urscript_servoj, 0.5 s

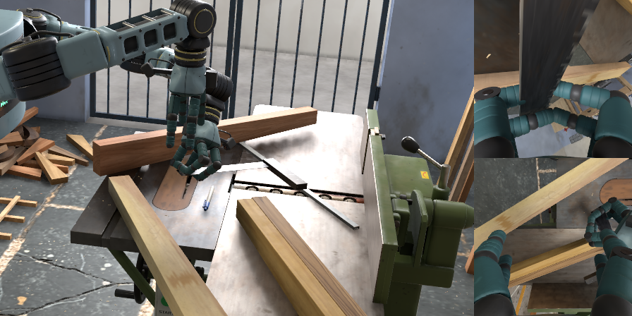R joints 115 28 -97 75 -70 100 137, 529 -143 264, 0 0 -100, 0 100 0, 112, tips 19 -66 131, 19 66 131, -19 66 131, -19 -66 131. L joints 80 22 -81 74 -72 66 -1, 533 -47 109, -6 -62 -78, 70 -59 41, 0, tips 19 5 107, 19 -5 108, -19 -4 106, -19 5 107. Torso joints 628. Camera 744 -1552 818, -7 92 -39, 99 11 8
servoj([2.0081, 0.4910, -1.6931, 1.3014, -1.2227, 1.7539, 2.3916]) # right
rq_move(0) # right
set_thumb([0.019, -0.066, 0.131]) # right
set_index([0.019, 0.066, 0.131]) # right
set_middle([-0.019, 0.066, 0.131]) # right
set_ring([-0.019, -0.066, 0.131]) # right
servoj([1.3947, 0.3759, -1.4068, 1.2924, -1.2633, 1.1499, -0.0199]) # left
rq_move(255) # left
set_thumb([0.019, 0.005, 0.107]) # left
set_index([0.019, -0.005, 0.108]) # left
set_middle([-0.019, -0.004, 0.106]) # left
set_ring([-0.019, 0.005, 0.107]) # left
set_torso([0.628])

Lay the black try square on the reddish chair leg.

servoj([1.4150, 0.8481, -1.4499, 1.7289, -1.4880, 0.9514, 0.5257]) # left
set_thumb([0.019, -0.007, 0.097]) # left
set_index([0.019, 0.012, 0.089]) # left
set_middle([-0.019, 0.012, 0.091]) # left
set_ring([-0.019, -0.013, 0.089]) # left
